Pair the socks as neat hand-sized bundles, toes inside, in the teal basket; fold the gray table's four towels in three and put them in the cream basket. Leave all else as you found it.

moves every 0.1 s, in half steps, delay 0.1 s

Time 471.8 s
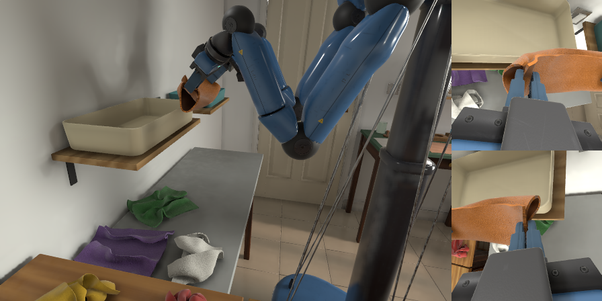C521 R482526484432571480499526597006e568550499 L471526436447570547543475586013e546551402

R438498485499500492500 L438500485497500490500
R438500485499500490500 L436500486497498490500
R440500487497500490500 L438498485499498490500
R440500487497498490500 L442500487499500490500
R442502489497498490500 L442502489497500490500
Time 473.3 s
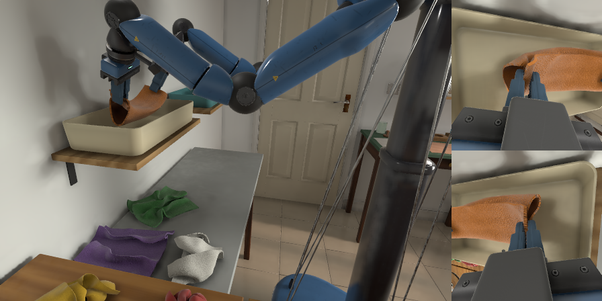C521 R435539477460588474508532594006e533516497 L424539429475588541533468589013e511520401

R474552505497500488500 L474550503497498490500
R482548504497502490500 L484546504497498492500
R490540503499502492500 L490540503499500492500
R496530502499500494500 L496530502499500494500
R498520502 L498520500498500496500
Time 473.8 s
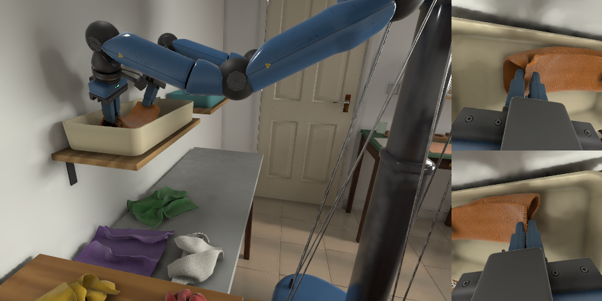C521 R430550478468591472512533594006e528508498 L419550430482590539530467589013e508514402

L500510500
R500502500
hold
hold
hold
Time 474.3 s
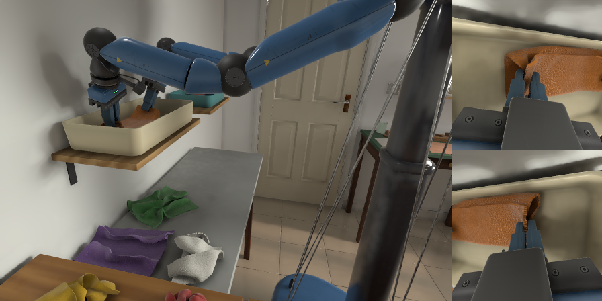C521 R430552478468591472512533594006e528507498 L419552430483591538530468590013e507514402

R500504500 L500504500
R500508502 L498510500502500502500
R498514502500500502500 L498514500502500504500
R498518502500500504500 L498516498500500504500
R498516500500500504500 L498514498500500504500
R498510500 L500512500
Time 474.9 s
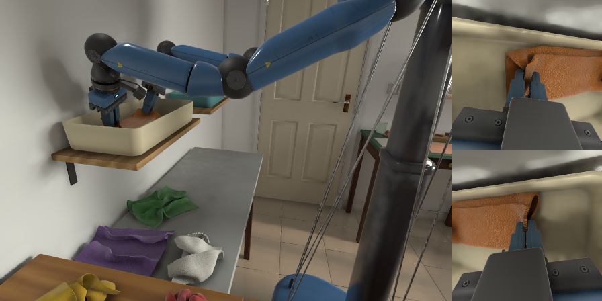C521 R429556478467590472511533594006e529509498 L418556430481590539530467589013e508516402

R500506500500500502500 L500506500500500502500
hold
hold
hold
R500500502502502500506
